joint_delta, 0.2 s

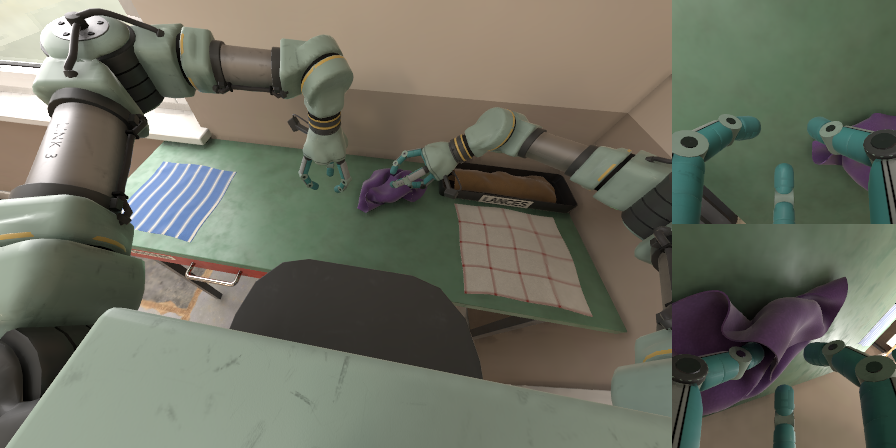R joints 84 38 -94 82 -72 63 100, 566 -80 796, 0 70 -71, -4 71 70, 39, tips 0 -28 146, 24 14 147, -23 14 146. L joints 103 28 -100 106 -113 100 46, 476 99 849, 3 0 -100, 100 0 3, 45, tips 0 31 146, 27 -15 147, -27 -15 147. Torso joints 220. Base. Head 10 56. Camera 96 12 1243, 55 10 -83, 17 -99 0

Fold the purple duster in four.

R500499500500500500500492t500504500i496497500m503498500 L500500500500500500500499t500500500i500501500m500500500 B500500500
